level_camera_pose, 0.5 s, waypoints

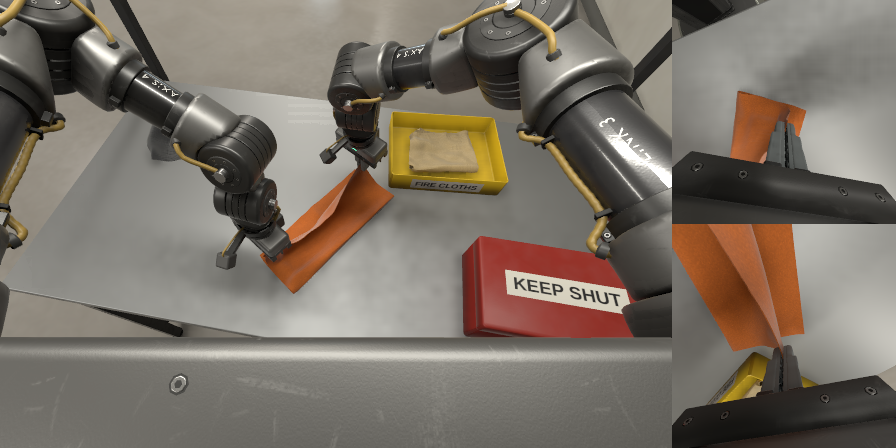R 68 593 497, 13 97 20, -74 -4 67, 2. L -140 593 264, -3 100 2, -74 -4 67, 2. Base. Head 0 61. Camera 672, 0 87 48, 100 0 0
R517648374513597520426496567002 L465648316497600502426496567002 B500500500 E500500

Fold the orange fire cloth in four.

R514656377514597522425496567000 L462656319497600502426496567000
